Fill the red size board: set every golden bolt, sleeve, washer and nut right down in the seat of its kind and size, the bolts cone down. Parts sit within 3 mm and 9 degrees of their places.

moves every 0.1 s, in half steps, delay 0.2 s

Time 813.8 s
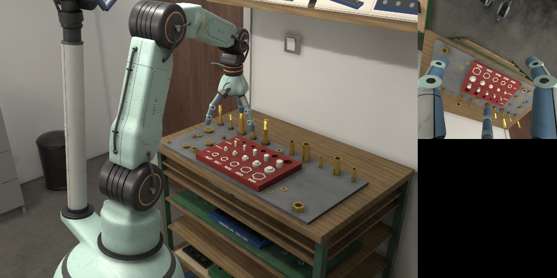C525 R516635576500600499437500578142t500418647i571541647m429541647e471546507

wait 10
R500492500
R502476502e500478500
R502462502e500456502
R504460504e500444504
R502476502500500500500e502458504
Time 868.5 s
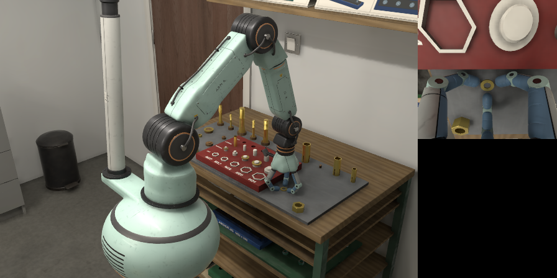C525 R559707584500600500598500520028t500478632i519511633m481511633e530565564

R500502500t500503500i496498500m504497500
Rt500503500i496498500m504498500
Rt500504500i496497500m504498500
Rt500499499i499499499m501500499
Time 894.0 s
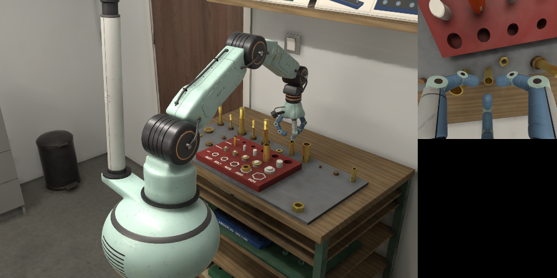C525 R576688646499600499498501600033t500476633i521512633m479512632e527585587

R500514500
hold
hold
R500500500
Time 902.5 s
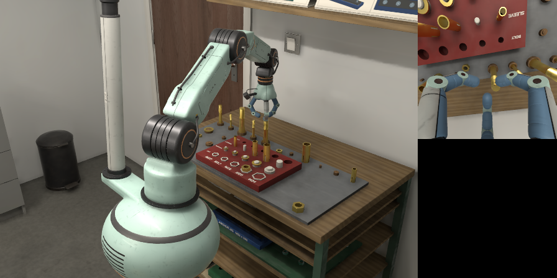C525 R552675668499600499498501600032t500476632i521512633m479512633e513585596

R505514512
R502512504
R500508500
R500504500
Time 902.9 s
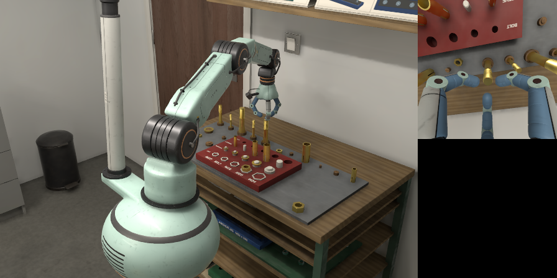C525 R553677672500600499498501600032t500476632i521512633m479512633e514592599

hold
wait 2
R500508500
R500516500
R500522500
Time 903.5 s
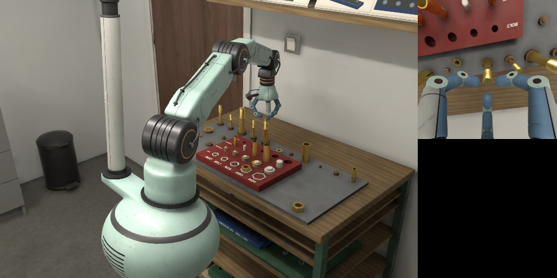C525 R553678672500600500498500600032t500476632i521512633m479512633e514592599

R500524502
R500524502
R500520500t500505501i495498500m505497500
R500512500
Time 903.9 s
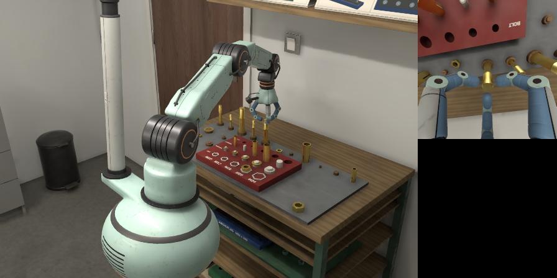C525 R553683673500600499498501600032t500476632i521512633m479512633e514594600

R500508500t500505500i495498500
Rt500504500i496497500m505497500
Rt500503500i496497500m505497500
Rt500503500i496497500
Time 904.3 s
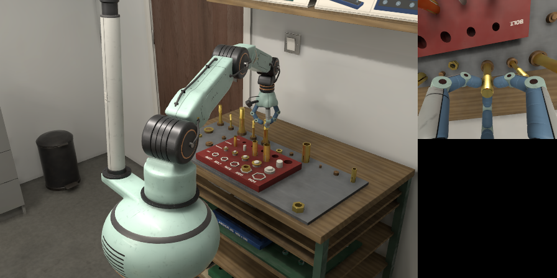C525 R553685673500600499498501600020t500482633i516510633m484509633e514595600

Rt500499500i495497500m500500499
Rt500502498i496498497m504498497
Rt500508495i490494492m511494492
R500498500t500510493i489494490m514492490
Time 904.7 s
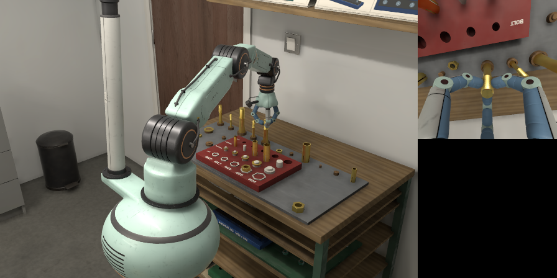C525 R553685673500600499498501600017t500483633i513508634m486508633e514595600

R500492500t500509494
R500486500m512493491
R500478498t500508495
R500470496i488494491m513492491
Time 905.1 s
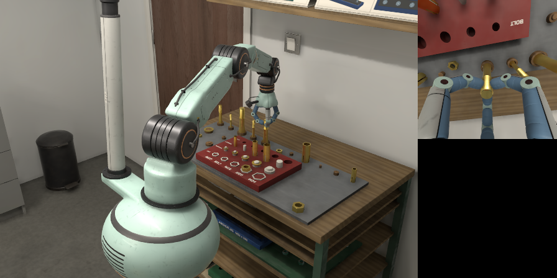C525 R553684673500600499498501600014t500484632i513507632m488507632e514595600

R501462488t500510494i486493490m514491489
R502460476t500511493i485492488m516490487
R506464449t500512492i484492487m516490486
R511472425
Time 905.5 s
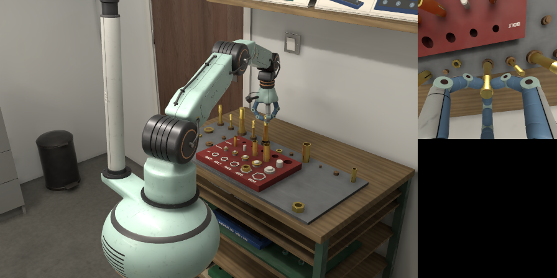C525 R553678671500600500498500600014t500484632i513507632m488507632e514588597

R512482409
R513490401
R511496401
R512498407
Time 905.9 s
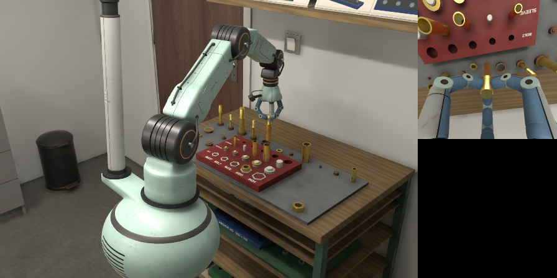C525 R555674654500600500498500600014t500484632i513507632m488507632e514571586

R511504421
R508508441
R504512466
R503512486
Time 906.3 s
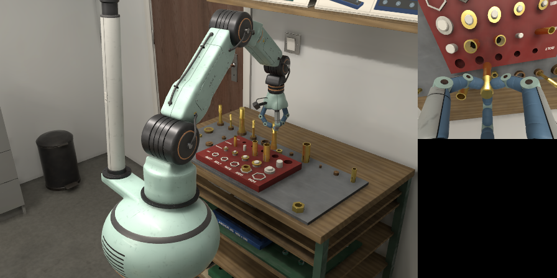C525 R558674635500600500498500600014t500484632i513507632m488507632e515562577

R502512496
R500508498
hold
Rm516489487
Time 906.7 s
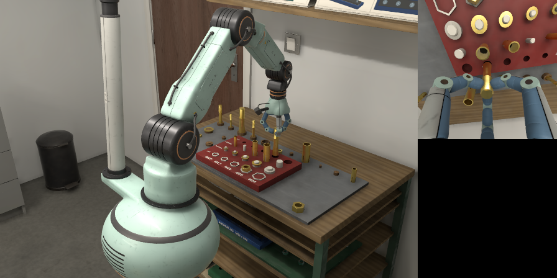C525 R558677632500600500498500600014t500484632i513507632m488507632e515563577

hold
hold
R500500502
R500502502
R500506500
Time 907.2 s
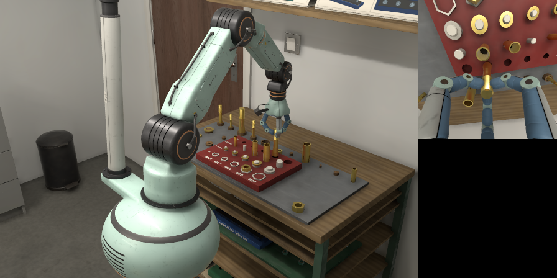C525 R558677632500600499498501600014t500484632i513507632m488507632e515563577

R500506500
R500508500
R500508500
R500508500
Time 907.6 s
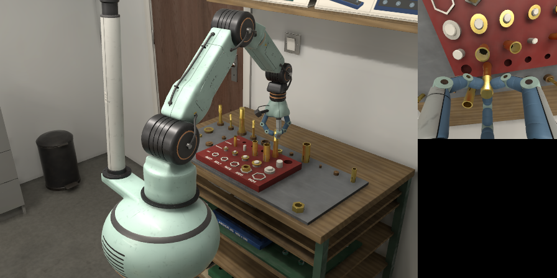C525 R558679632500600500498500600014t500484632i513507632m488507632e516564578

R500508500i483493487m515488486
R500508500
R500508498
R500508498
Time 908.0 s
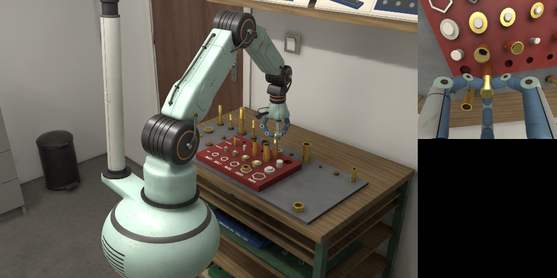C525 R558681632500600499498501600014t500484632i513507632m487507632e516565578

R500508500
R498506500t500506496i491496494m508493494
Rt500500499i499500500m501500500
R500500500t500498500i502501500m498501500
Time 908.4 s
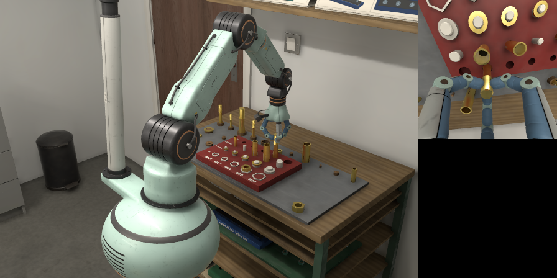C525 R558683632500600500498500600014t500484632i513507632m487507632e517566579

R502500500t500496500i504502500m496502500
Rt500495500i505503500m495503500
Rt500495500i505504500m495503500
Rt500498500i503502500m497502500
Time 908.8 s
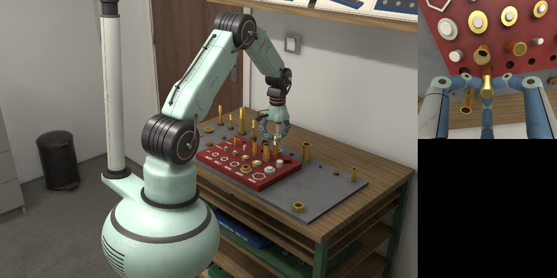C525 R558683632500600499498501600021t500480632i516509632m484509632e517566579

hold
R500496500
R500490500
R500480500
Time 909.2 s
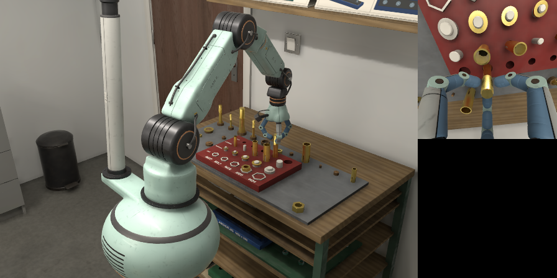C525 R558683632500600499498501600027t500478632i519511632m481511633e517566579

R500466500
R508462501t500493500i506504500m494504500
R526470500
R548486503
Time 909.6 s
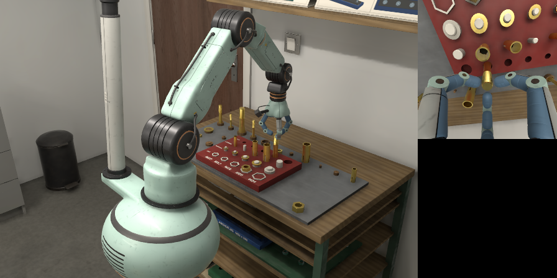C525 R559676632500600500498500600029t500477632i520511632m481511633e516563577

R572502503
R588514504
R598524503
R588532502
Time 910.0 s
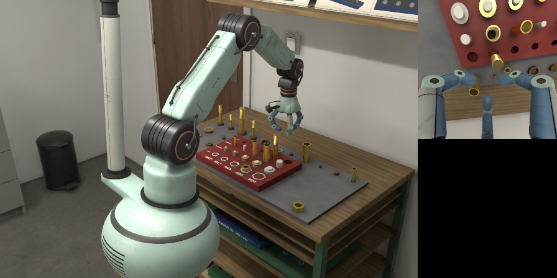C525 R573676633499600499498501600041t500471632i525514632m475514633e523569578

R564540502
R536540501
R516532501
R506520500
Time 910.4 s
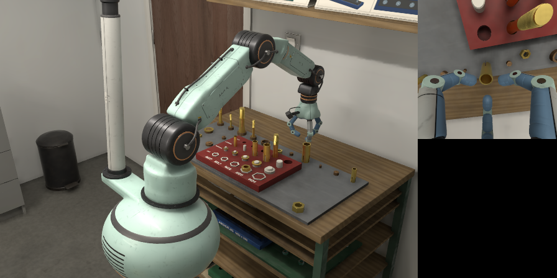C525 R587684633499600499498501600041t500471632i525514632m475515633e532582580

R500512500
R498508500
hold
hold
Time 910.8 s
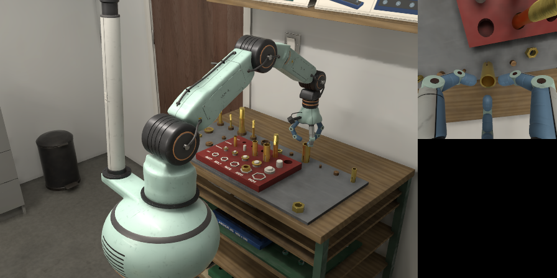C525 R588687633500600500498500600041t500471632i525514632m475515633e532584580

hold
R500506500
R498512500
R498518502
R498522502
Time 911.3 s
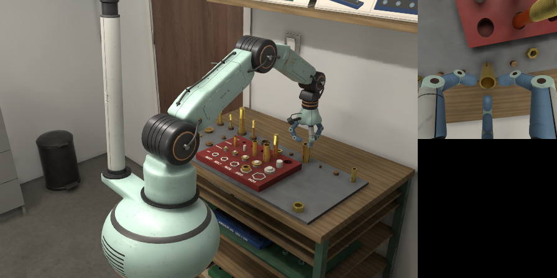C525 R588688633500600500498500600041t500471632i525514632m475515633e533585581

R500522500
R500516500t500506500i496497500m504497500
R500510500
R500506500m504497500
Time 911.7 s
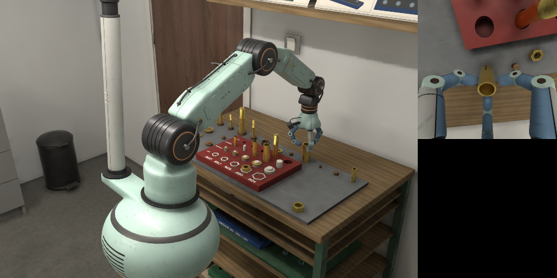C525 R588692633500600500498500600040t500472632i524514632m476514633e533587581

Rt500503500i496498500m504498500
Ri496498500m504498500
Rt500502500i496498500m504498500
Rt500498500i496498500m502499500
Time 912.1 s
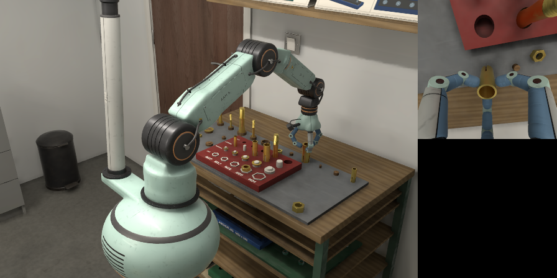C525 R588693633500600500498500600029t500477632i520511633m481511633e533587582

Rt500500499i498499498m503499498
Rt500504498i494497496m507496496
Rt500508496i490495493m511494493
R500494500i490494493
R500486500
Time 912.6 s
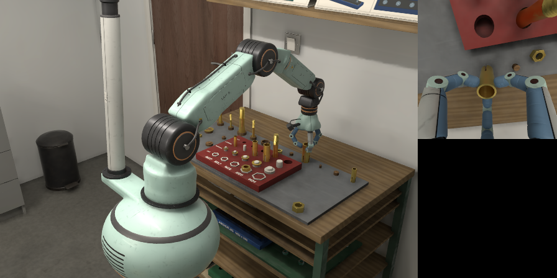C525 R588693634500600500498500600026t500478632i518510632m482510632e533587582

R500478500i490495494
R500472498
R494466494500498500500
R485462489500496500500
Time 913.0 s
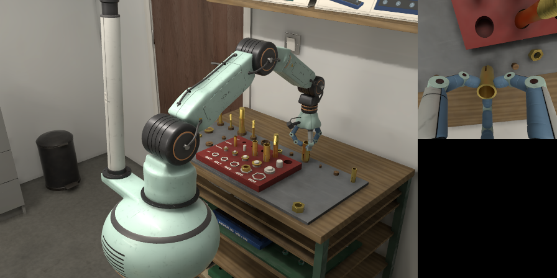C525 R588690633500600500498500600025t500478632i517510632m483510632e533585581

R468460476500494500500
R451460463500490500500
R437468452498488500500
R428474445498486500500
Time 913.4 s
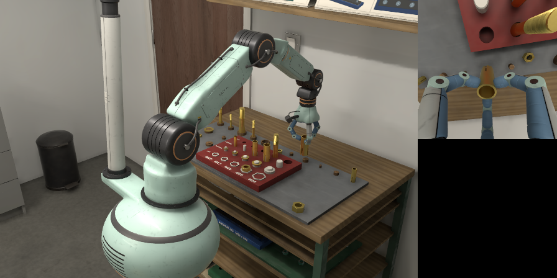C525 R583682630500600500494500600025t500478632i517510632m483510632e528574577

R428480445500486502500
R430484447500488502500
R443492456498492502500
R458500467498494500500
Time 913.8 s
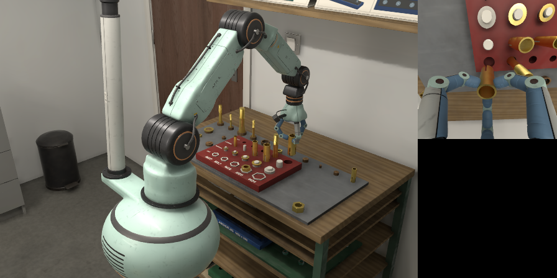C525 R568677618500600500484500599025t500478632i517510632m483510632e518559569

R475508482
R489512493
R496512496498500502500
R500508498
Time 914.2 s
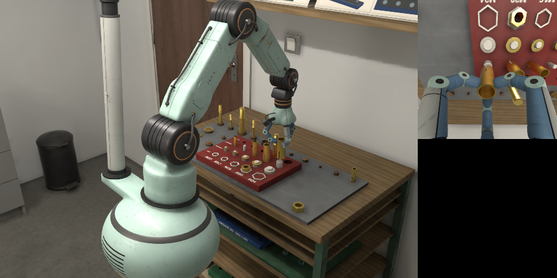C525 R560678612501600500481500598025t500478632i517510632m483510632e515555567

hold
hold
hold
R500500500
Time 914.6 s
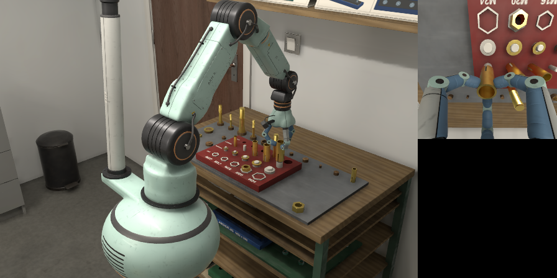C525 R559679612500600499481501598025t500478632i517510632m483510632e516556567

R500504500
R498506500
R498508500
R500508500
R500510500i491496495
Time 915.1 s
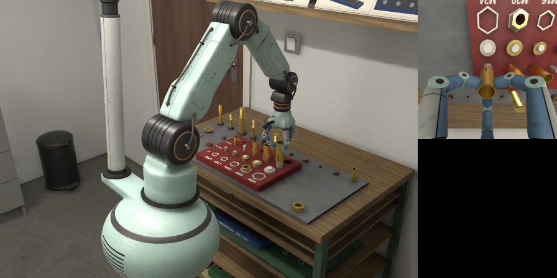C525 R559680612500600499481501598025t500478632i517510632m483510632e516557568

R500510500
R500510500
R500508500
R500508500
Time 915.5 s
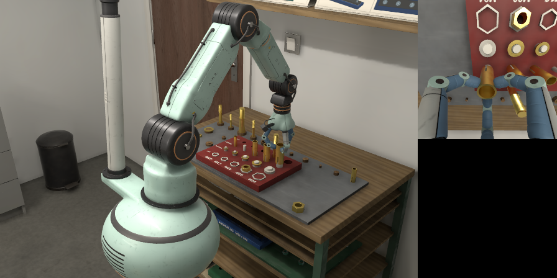C525 R559683612500600499481501598025t500478632i517510632m483510632e517558569

R500510500
R500510500
R500510500
R500508500
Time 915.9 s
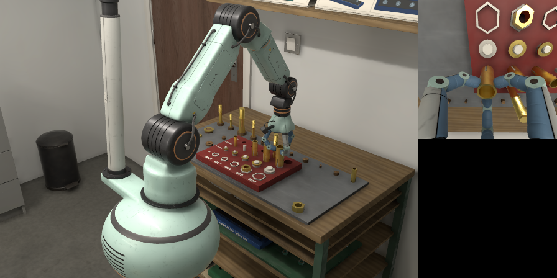C525 R559685612500600499481501598025t500478632i517510632m483510632e518559570

R500508500t500503498i495498498m505497497
Rt500499500i499500500m501500500
Rt500498500i502501500m498501500
R500500500t500496500i504502500m496502500
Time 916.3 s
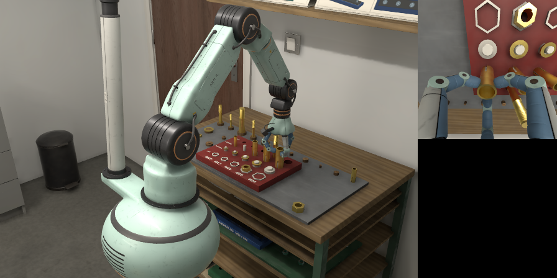C525 R559686612500600499481501598026t500478632i518510632m482510632e519560570

Rt500496500
hold
Ri502501500m497502500
Ri502501500
Rt500500501
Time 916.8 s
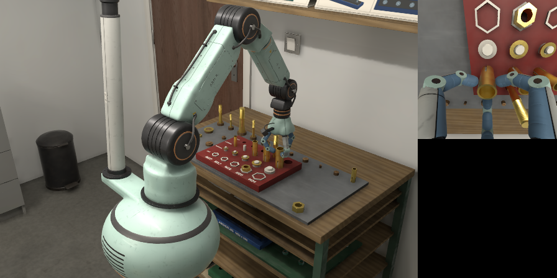C525 R559686612500600499481501598034t500474632i521512632m479512632e518560570

R500498500t500500501
R500492500i501501501
R500482500t500505500i496498500m504498500
R502468500
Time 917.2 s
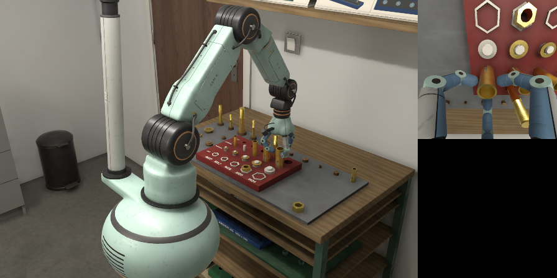C525 R559686612500600499481501598037t500473632i523513632m477514632e518559570

R512464495i496498500
R533474490t500501499i498499499m502499499
R557488484t500500501i499500500m501499500
R579500480t500500499i497498498m503498498
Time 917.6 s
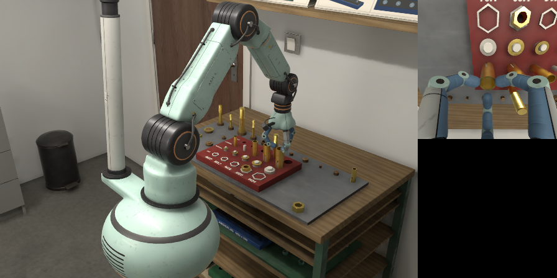C525 R561680611500600499481501598029t500478632i520511632m480512632e518557567

R592506473t500500501i500500501m500500501
R596510471
R600510473
R600510473
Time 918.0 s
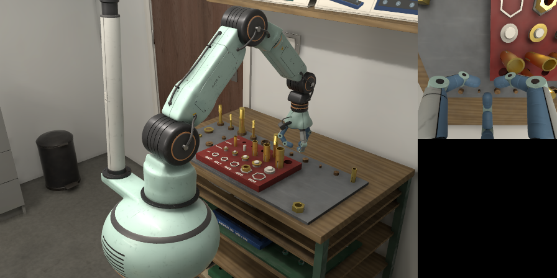C525 R579680606499600499481501598027t500478632i518510632m482511632e527563565

R600510471
R600510471
R600512471
R596518473
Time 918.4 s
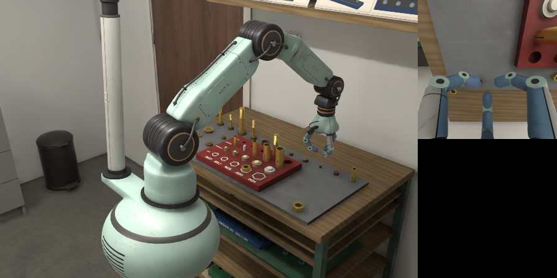C525 R600682600499600499481501598028t500478633i519511633m481511633e539574563

R583526478
R561536484
R537536489
R518530495
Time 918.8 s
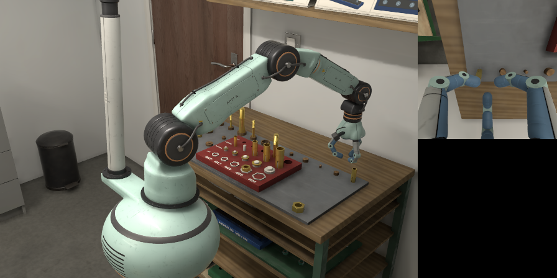C525 R619686595499600499481501598028t500478633i519511633m481511633e549590561

R506520500
R500512500
R500506500
hold
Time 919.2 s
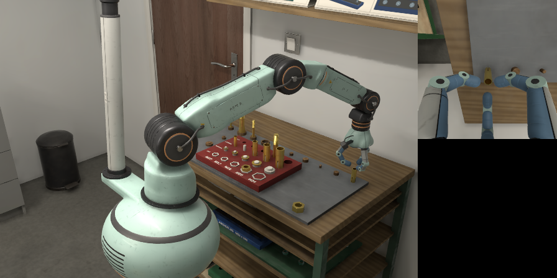C525 R623692594499600499481501598028t500478633i519511633m481511633e551594561

hold
hold
R498506502
R498512502
R498520502
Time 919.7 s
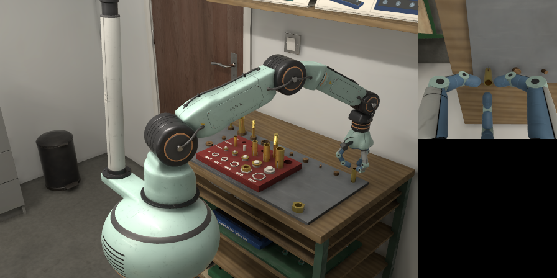C525 R623693594500600499481501598028t500478633i519511633m481511633e551595561

R500522502
R500520500
R500514500t500505500i496497500m504497500
R500510500
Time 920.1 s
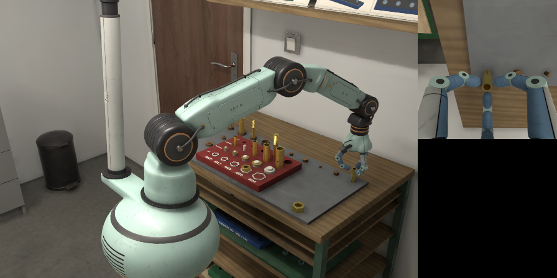C525 R623697594500600499481501598028t500478633i519511633m481511633e552597562

R500506500t500505500i495497500m504497500
Rt500504500i495498500m505497500
Rt500504500i495498500m505498500
Rt500504500i495498500m505498500
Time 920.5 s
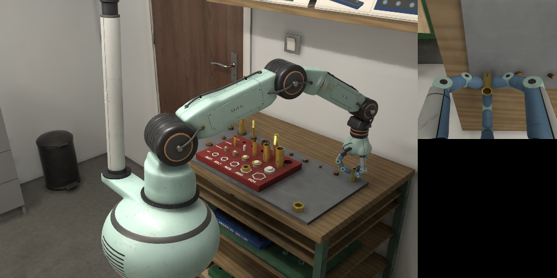C525 R623699594500600499481501598018t500483633i515508633m485509633e552598562

Rt500500499i499499499m501499499
Rt500502497i496497496m504498496
Rt500504496i493496494m506496494
Rm507496494
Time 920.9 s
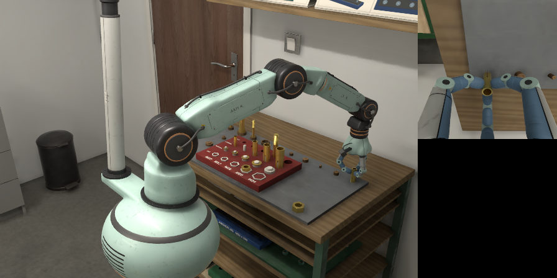C525 R623699594500600499481501598014t500484633i513507634m487507633e552598562

R500494500m506496496
R500486500
R500478500
R500472500
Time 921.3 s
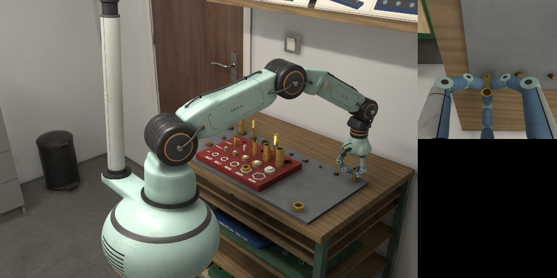C525 R623698594500600499481501598012t500485632i512507632m488507631e552597562

R500460500
R498450500
R488438505
R475428514
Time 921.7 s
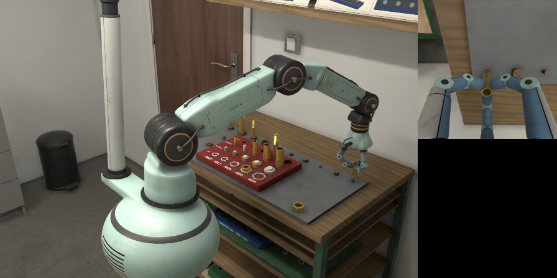C525 R622691594500600499481501598012t500485632i512507632m488507632e550592561

R452428527
R432438537
R421452544
R415466546
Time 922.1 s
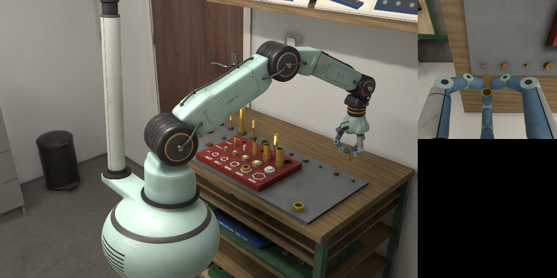C525 R615676599500600499481501598012t500485632i512507632m488507632e542578562

R413476548
R411482550
R409488550
R409490548
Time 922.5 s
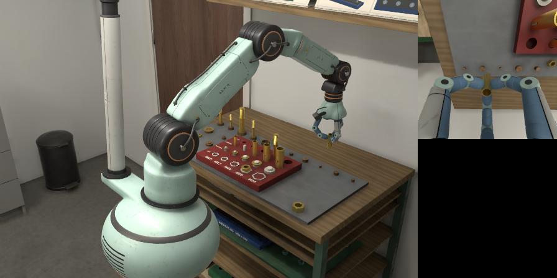C525 R597669609500600499481501598012t500485632i512507632m488507632e531567566

R409488550
R409488550
R409490548
R409490548
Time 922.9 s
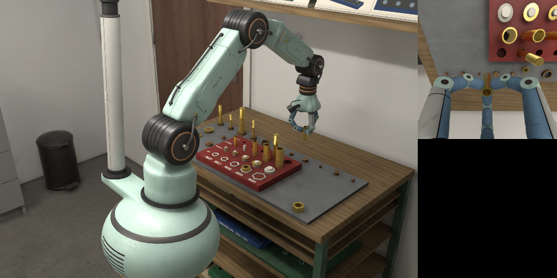C525 R577667620500600499481501598012t500485632i512507632m488507632e520560569

R409490550
R409490550
R409496550
R409502550i494496496m505496497
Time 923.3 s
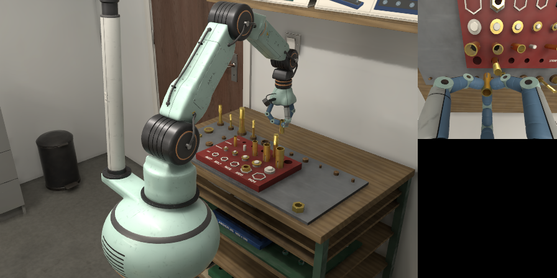C525 R555664632500600499481501598012t500485632i512507632m488507632e511556573

R411516548
R419530544
R436548535
R456558525
